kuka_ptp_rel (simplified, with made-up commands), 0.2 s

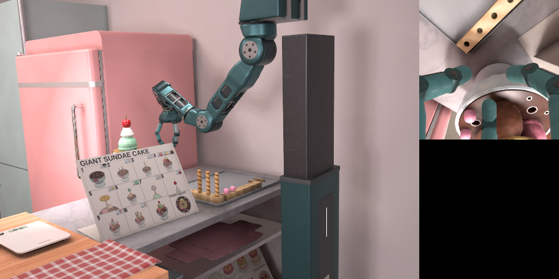R joints -3 36 89 -37 -111 -118, 561 -28 241, 1 8 -100, -23 97 8, 45, tips 0 -31 152, 27 15 153, -26 15 153. Torso joints 831. Base. Camera -756 1314 563, 62 -76 -16, -78 -63 -4

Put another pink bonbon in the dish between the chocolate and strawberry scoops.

PTP_REL {A1 0.92, A2 -7.62, A3 8.04, A4 -3.02, A5 -0.82, A6 1.24}
GRIP(44.9)
